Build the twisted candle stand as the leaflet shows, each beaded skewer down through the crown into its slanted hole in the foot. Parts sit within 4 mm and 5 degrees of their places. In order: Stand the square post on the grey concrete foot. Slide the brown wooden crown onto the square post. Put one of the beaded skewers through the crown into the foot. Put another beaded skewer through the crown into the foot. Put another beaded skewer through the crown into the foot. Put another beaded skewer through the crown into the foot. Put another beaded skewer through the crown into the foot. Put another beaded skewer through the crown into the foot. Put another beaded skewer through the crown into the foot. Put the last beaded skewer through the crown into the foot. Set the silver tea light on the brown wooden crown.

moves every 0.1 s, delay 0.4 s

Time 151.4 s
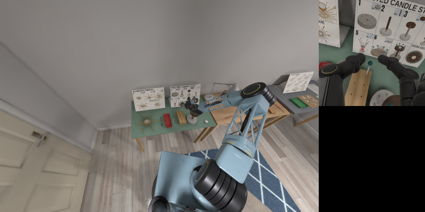C553 R577748448478559578594492533026t500474675i530624657m500523678r470625657e637612348

R500510500i500499501m500496499r500499501
R500506500t500500501i500501500m500499500r500500499
R501503500t500500501m500499500r500500499
Rt500505499i500497502m500492498r500497502
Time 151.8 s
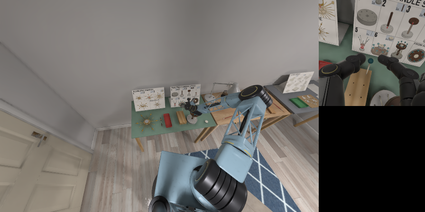C553 R577753448478559578594492533026t500474675i530624657m500523678r470625657e637616349

Rt500501500i500499500m500500501r500501499
Rt500504500m500498501
Rt500504500m500498501r500502499
Rm500495500
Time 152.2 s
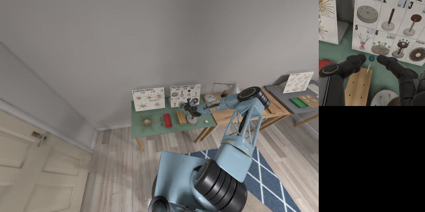C553 R577756448478559578594492533023t500475676i530625657m500521678r470624657e637619349

Rt500505500m500495500
Rt500504500m500495500
Rt500502499m500496498r500499501
Rt500506497i500502498m500488494r500496503
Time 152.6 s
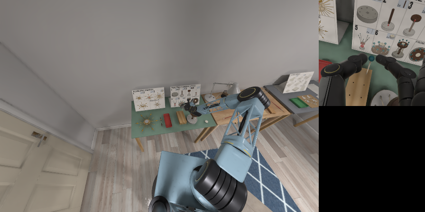C553 R577756448478559578594492533014t500480676i530619662m500517678r470625656e637619349

Rt500511495i500498501m500481491r500492506
Rt500512495i500495504r500493506
Rt500512495i500495504m500481492r500492506
Ri500497502r500492506
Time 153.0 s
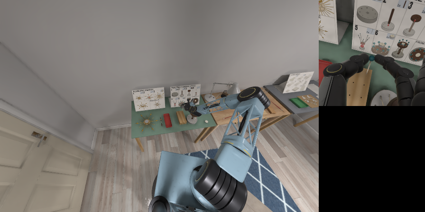C553 R577756448478559578594492533010t500482676i530619662m500515678r470625657e637619349

Ri500497502r500492506
Rm500482492r500492505
Ri500497502r500492505
Rr500493504
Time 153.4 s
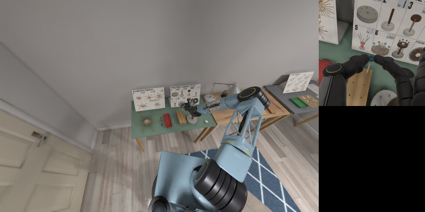C553 R577756448478559578594492533007t500483675i530612668m500513677r470617664e637619349

R500498500r500493504
R500493500
R501483500
R501472500
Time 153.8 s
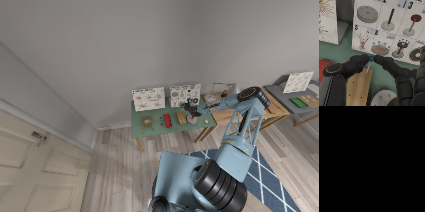C553 R577756448478559578594492533007t500483675i530608670m500513677r470606671e637619349

R500462500i500499501r500498501
R500454500
R500450500i500500499
R501447500
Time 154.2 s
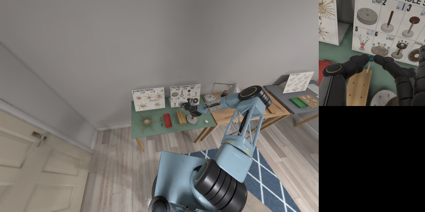C553 R577751448478559578594492533007t500483675i530607671m500513677r470600675e637612348

R501445500
R502445500
R506450498500501501500
R515459495499504502500
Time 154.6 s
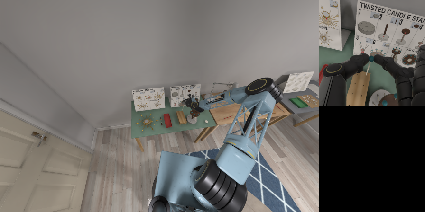C553 R577732448478559578594492533007t500483675i530604673m500513677r470598675e636594344

R529472491498507504500
R541484486497510506500
R550493483496512508500
R553497481496513509500e522490469
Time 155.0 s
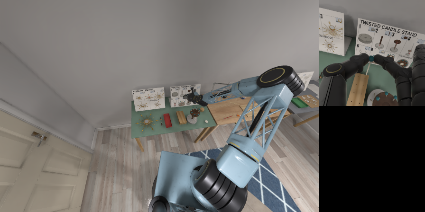C553 R578710448479559578595493531007t500483675i530601674m500513677r470598675e634575336

R554499481496513509500
R555499481496514509500
R555499481495514509500
R555499481495514508500
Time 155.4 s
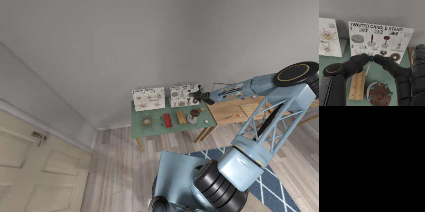C553 R595703442485561578598502517007t500483675i530601674m500513677r470598675e642570325

R554499481495513508500
R554499481496513508500
R549501482496513508500
R541505485496511507500
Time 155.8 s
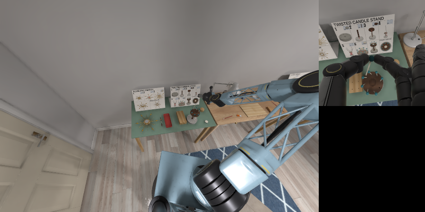C553 R614703435491564576599514500007t500483675i530601674m500513677r470598675e649569316

R526512489497508505500
R511518493
R499522495499502501500
R493523498500501500500
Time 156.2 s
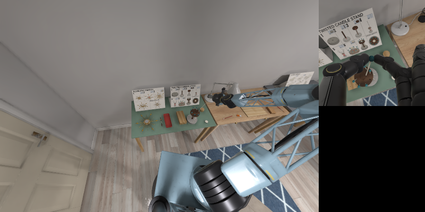C553 R636702428498568573595524480007t500483675i530601674m500513677r470598675e655567305

R491520499
R494516499
R498508499
R499504499
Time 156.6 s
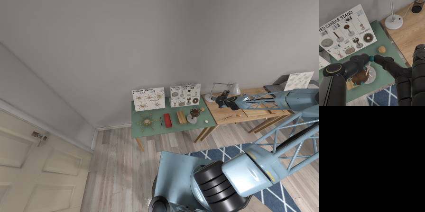C553 R642709425500570571592528472007t500483675i530601674m500513677r470598675e658572304

hold
hold
hold
R501504500
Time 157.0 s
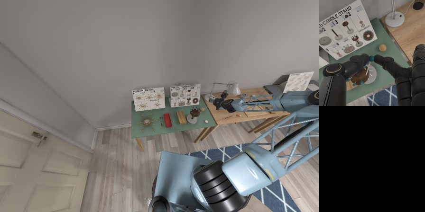C553 R640714424500570571592528472007t500483675i530601674m500513677r470598675e659575306

R500506500
R499508500
R499508501
R498508500
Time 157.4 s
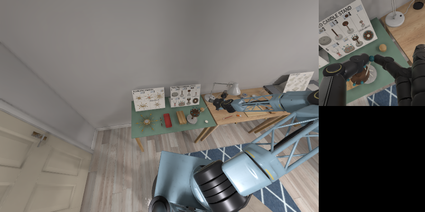C553 R640714424500570571592528472007t500483675i530601674m500513677r470598675e659575306

R498507500
R497507499
R497508499
R495510499
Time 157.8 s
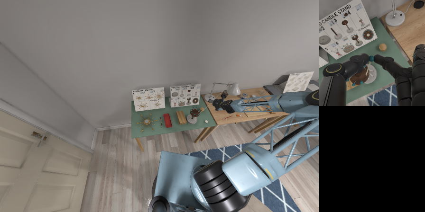C553 R639717424500570571592528472007t500483675i530601674m500513677r470598675e660578307

R494513499
R490520499
R488528498499500500500
R486534498e499519516
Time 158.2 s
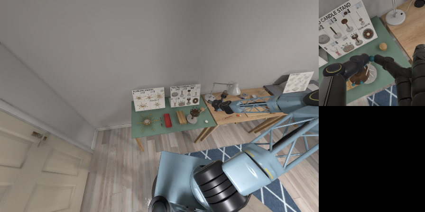C553 R638719424500570571592528472007t500483675i530601674m500513677r470598675e660579308

R486535498e499520516
R484536497e500523515
R485535497499500499500e500524514
R485536497e499526515
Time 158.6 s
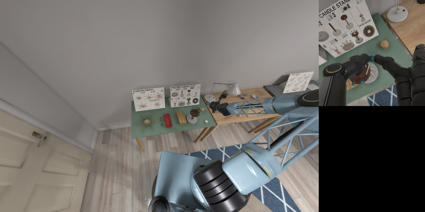C553 R634726423500570571592528472007t500483675i530601674m500513677r470598675e661585311

R485535498e498525515
R487530498
R490523499
R496513499
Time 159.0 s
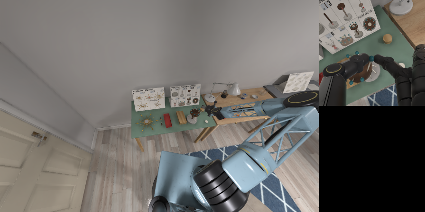C553 R627742422500571570592527472007t500483675i530601674m500513677r470598675e661598319

R498506499
hold
hold
hold
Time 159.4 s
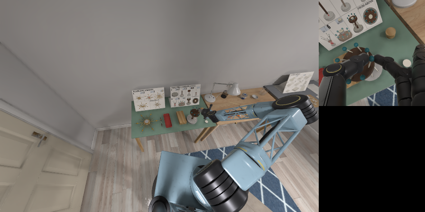C553 R623752421500571570592527472007t500483675i530601674m500513677r470598675e661606322

R500502500
R500504500
R499506500
R498507500
R498507499
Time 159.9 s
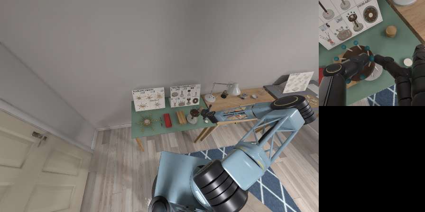C553 R622753421501571570592527472007t500483675i530601674m500513677r470598675e661607323

R498506499
R498506500
R498506500
R498507500
